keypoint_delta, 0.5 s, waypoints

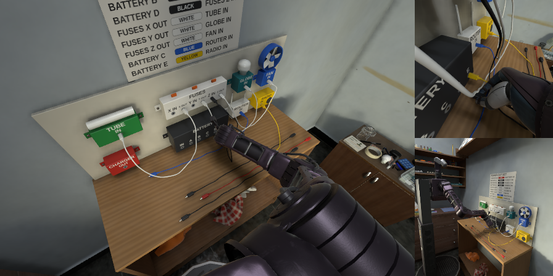R 63 642 527, -42 83 36, 84 20 50, 1, tips 12 30 105, 14 50 106, 5 37 56, -8 35 50, -18 34 45. Base. Head -37 50. Camera 1500, 0 77 64, 100 0 0

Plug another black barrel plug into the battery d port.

R487503511510498515503496508t501508498i501492498m500500500r500500500l500500500 B500500500
